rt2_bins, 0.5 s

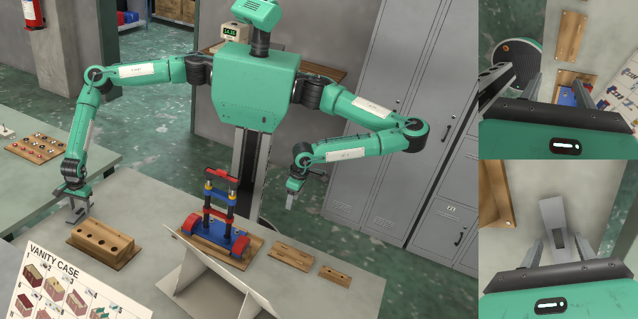R 507 -582 25, 0 0 -100, 0 -100 0, 60. L 388 258 241, 0 -1 -100, 98 -21 0, 60. Base. Camera 1537 269 1141, -82 -16 -55, -26 96 10

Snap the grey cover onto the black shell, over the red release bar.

0 128 127 121 128 128 128 209 128 128 128 128 128 128 116 128 128 128
